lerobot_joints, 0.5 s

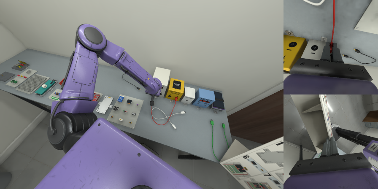R joints 152 58 5 62 7 -147 -31, 375 -595 283, -47 17 -87, -81 30 50, 2. L joints 120 31 36 116 -94 -56 119, 499 180 52, 36 10 -93, -26 97 0, 11. Torso joints 798. Base. Head 32 56. Camera 109 37 652, 47 30 -83, 53 -85 0
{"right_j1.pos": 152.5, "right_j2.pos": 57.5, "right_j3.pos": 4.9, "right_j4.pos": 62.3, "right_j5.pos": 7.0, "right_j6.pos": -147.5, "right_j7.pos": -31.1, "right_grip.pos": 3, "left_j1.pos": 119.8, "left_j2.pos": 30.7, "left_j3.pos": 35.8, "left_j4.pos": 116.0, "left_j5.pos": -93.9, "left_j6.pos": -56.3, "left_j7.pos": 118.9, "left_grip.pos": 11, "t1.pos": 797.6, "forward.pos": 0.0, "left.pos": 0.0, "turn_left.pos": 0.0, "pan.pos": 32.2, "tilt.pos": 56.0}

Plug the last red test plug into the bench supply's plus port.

{"right_j1.pos": 151.0, "right_j2.pos": 56.8, "right_j3.pos": 5.2, "right_j4.pos": 61.2, "right_j5.pos": 8.2, "right_j6.pos": -147.8, "right_j7.pos": -31.3, "right_grip.pos": 0, "left_j1.pos": 118.9, "left_j2.pos": 30.3, "left_j3.pos": 35.8, "left_j4.pos": 113.4, "left_j5.pos": -94.3, "left_j6.pos": -55.3, "left_j7.pos": 117.1, "left_grip.pos": 0, "t1.pos": 797.6, "forward.pos": 0.1, "left.pos": 0.0, "turn_left.pos": 0.0, "pan.pos": 32.1, "tilt.pos": 56.0}
